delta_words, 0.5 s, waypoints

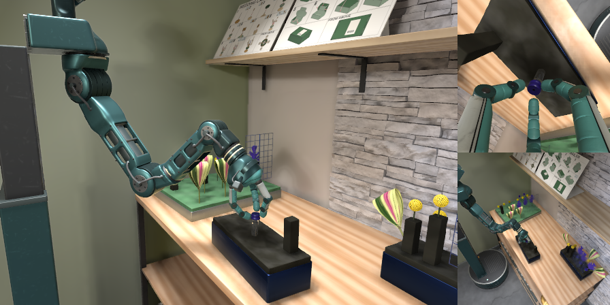R 75 333 800, 28 96 9, -71 15 69, 30, tips 0 -25 152, 20 11 152, -20 11 152. Base. Camera 489, 0 21 98, 100 -1 0

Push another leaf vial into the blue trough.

R left 59 up 96 away 147 tipaway 1 ccw 10 tipright 2 open 9t500496500i505503501m496503501 B500500500
